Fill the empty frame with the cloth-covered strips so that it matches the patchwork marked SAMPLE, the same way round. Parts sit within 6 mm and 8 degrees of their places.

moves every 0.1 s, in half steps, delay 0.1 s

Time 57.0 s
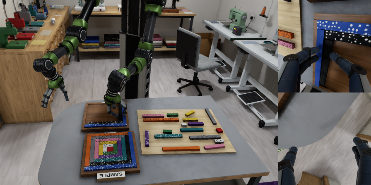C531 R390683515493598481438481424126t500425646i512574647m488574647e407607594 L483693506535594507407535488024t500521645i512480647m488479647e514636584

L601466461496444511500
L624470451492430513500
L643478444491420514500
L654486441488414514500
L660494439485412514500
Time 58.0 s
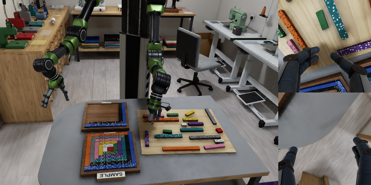C531 R390683515493598481438481424126t500425646i512574647m488574647e407607594 L533687486505599513457514411025t500522645i512480647m488479647e531635580

L631522451480432500500
L610520460483444498500
L579516472488460497500
L553510480490472497500
L528506491
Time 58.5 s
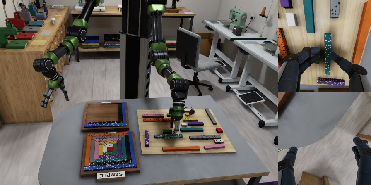C531 R390683515493598481438481424126t500425646i512574647m488574647e407607594 L558692476499600502501502400025t500522645i512480647m488479647e538633576

hold
hold
hold
hold
L501510504500498500500
L500520507
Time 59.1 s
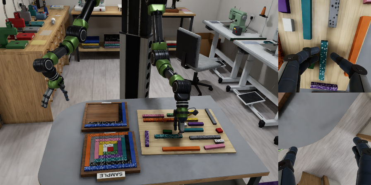C531 R390683515493598481438481424126t500425646i512574647m488574647e407607594 L562693474500600500507500400025t500522645i512480647m488479647e539633576

L500530507
L499532506499498498500
L500530503
L500522503
L500512503500500500500
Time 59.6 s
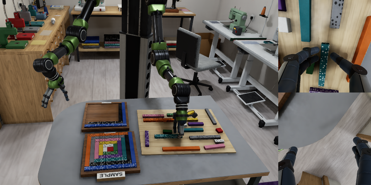C531 R390683515493598481438481424126t500425646i512574647m488574647e407607594 L562698475500600500509500400025t500522645i512480647m488479647e538633576

hold
hold
hold
Lt500496500i500504500m500506499
Lt500495500i500505500
Li500505500m500506500
